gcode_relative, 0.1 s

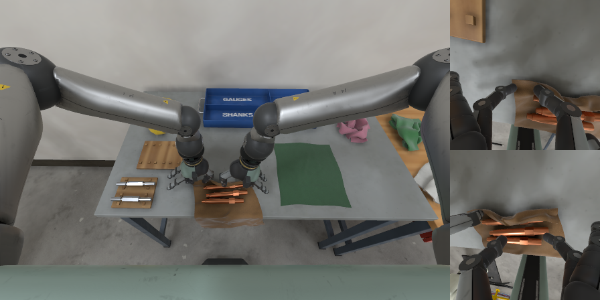R 417 -40 66, -1 19 -98, 0 -98 -19, 62, tips 0 -40 145, 23 103 129, 0 39 147, -23 102 129. L 451 101 24, 0 2 -100, 11 -99 -2, 28, tips 0 24 145, 23 -103 129, 0 -22 147, -23 -103 129. Base. Head 0 54. Camera 129 0 677, 58 0 -81, 0 -100 0

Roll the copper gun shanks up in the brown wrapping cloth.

T1 G91 G1 X-0.4 Y0.7 Z-0.3 A0.2 B-0.2 C0.0 S69.5
T1 M100 (thumb) 0.0 -4.2 0.0
T1 M100 (middle) 0.0 3.6 0.0
T2 G91 G1 X0.0 Y-0.3 Z-0.6 A0.0 B0.0 C0.0 S28.1
